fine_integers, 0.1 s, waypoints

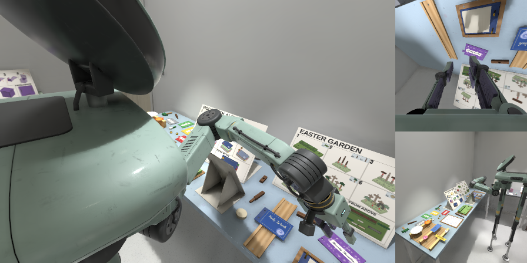R 600 -294 997, 48 -38 -79, 13 92 -36, 34. Base. Camera 117 -322 1439, 53 71 -46, 81 -59 2
60034,-29386,99742,373,25646,-5302,3425,0,0,0

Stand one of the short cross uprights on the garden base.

60073,-29345,99797,346,25586,-5454,3166,-1,0,0
